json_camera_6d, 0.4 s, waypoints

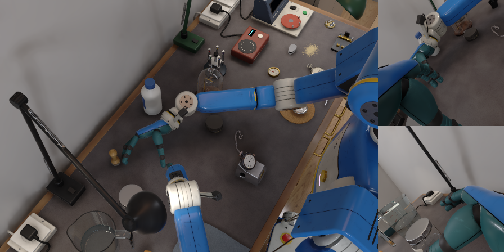R -134 106 1355, -11 97 -24, -99 -9 7, 96, tips 15 -12 123, 24 105 124, 6 105 125. L -27 179 1279, 1 52 85, 29 81 -50, 85, tips 15 3 124, 24 -97 125, 6 -98 125. Camera 1309, -1 -53 -85
{"right": {"position": [-0.134, 0.106, 1.355], "rotation": [-0.042, -0.243, -0.969, -0.993, -0.094, 0.067], "gripper": 0.096, "thumb": [0.015, -0.012, 0.123], "index": [0.024, 0.105, 0.124], "middle": [0.006, 0.105, 0.125]}, "left": {"position": [-0.027, 0.179, 1.279], "rotation": [0.956, -0.254, 0.146, 0.293, 0.812, -0.504], "gripper": 0.085, "thumb": [0.015, 0.003, 0.124], "index": [0.024, -0.097, 0.125], "middle": [0.006, -0.098, 0.125]}}

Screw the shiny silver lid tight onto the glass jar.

{"done": true}
